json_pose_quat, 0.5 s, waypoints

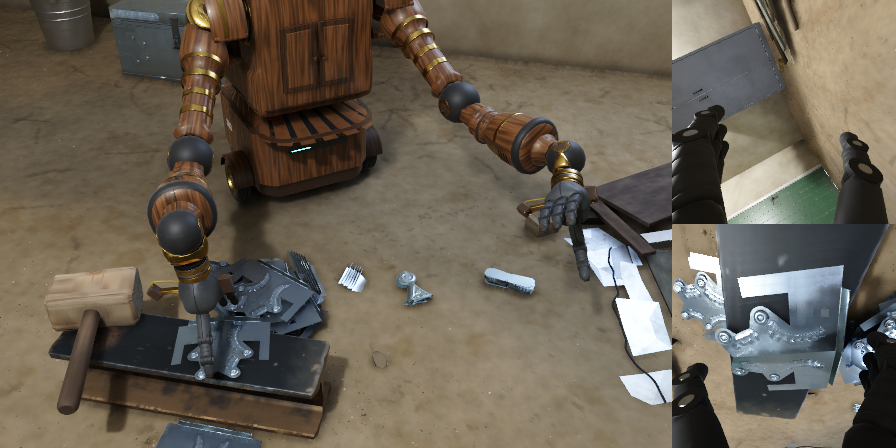R 686 -445 156, 10 12 -99, -92 40 -4, 126, tips 0 -93 133, 23 92 135, 0 92 135, -23 92 135. L 903 161 305, 79 -57 -24, 12 51 -85, 126, tips 0 76 145, 23 -74 147, 0 -74 147, -23 -74 147. Camera 1569 -590 1004, -75 33 -57, 42 91 -2
{"right": {"position": [0.686, -0.445, 0.156], "rotation": [0.073, -0.548, 0.833, 0.024], "gripper": 0.126, "thumb": [0.000, -0.093, 0.133], "index": [0.023, 0.092, 0.135], "middle": [0.000, 0.092, 0.135], "ring": [-0.023, 0.092, 0.135]}, "left": {"position": [0.903, 0.161, 0.305], "rotation": [0.410, -0.169, 0.768, -0.463], "gripper": 0.126, "thumb": [0.000, 0.076, 0.145], "index": [0.023, -0.074, 0.147], "middle": [0.000, -0.074, 0.147], "ring": [-0.023, -0.074, 0.147]}}

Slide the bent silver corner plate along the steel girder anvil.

{"right": {"position": [0.687, -0.443, 0.143], "rotation": [0.082, -0.547, 0.832, 0.033], "thumb": [0.000, -0.094, 0.133]}, "left": {"position": [0.903, 0.161, 0.304]}}
